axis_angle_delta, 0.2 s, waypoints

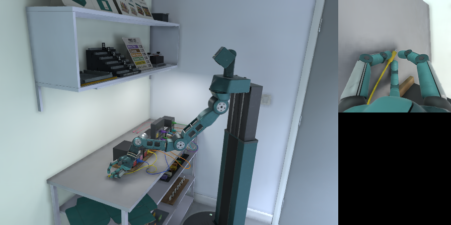R 738 -63 860, 73 -21 -66, 8 -92 37, 18, tips 0 -17 152, 16 9 152, -15 9 152. Base. Camera 886 1275 1671, -34 -89 -30, -94 34 4

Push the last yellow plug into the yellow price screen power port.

position: -0.1 -0.1 -0.3; rotation: -0.24 0.97 -0.06 0.3; gripper: 1.0; thumb: 0.0 0.4 0.1; index: -0.4 -0.2 0.0; middle: 0.4 -0.2 0.0
base: 0.0 0.0 0.0
